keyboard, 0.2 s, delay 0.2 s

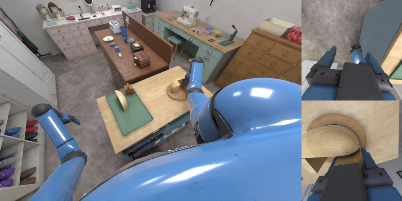R 348 674 659, 0 100 0, 96 0 29, 59. L -562 681 254, 0 100 0, 89 0 45, 94. Base. Camera 772, 0 82 57, 100 0 0

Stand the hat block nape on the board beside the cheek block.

R> a1 f1 w4 x14
